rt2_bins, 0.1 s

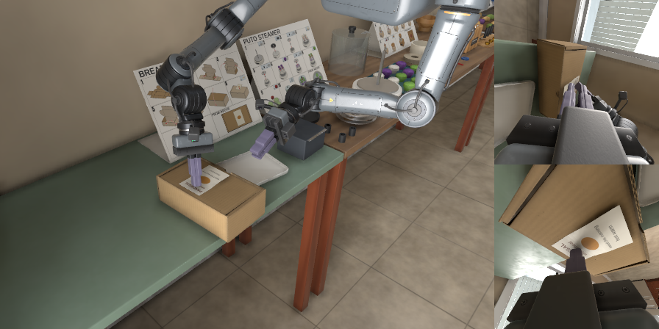R 618 -82 899, 22 32 -92, -91 40 -8, 0. L 458 -18 947, 90 7 -43, 43 4 90, 10. Camera 1133 603 1520, -59 -58 -56, -70 71 1

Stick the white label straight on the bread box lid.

0 128 128 133 128 128 128 254 128 128 128 128 128 128 227
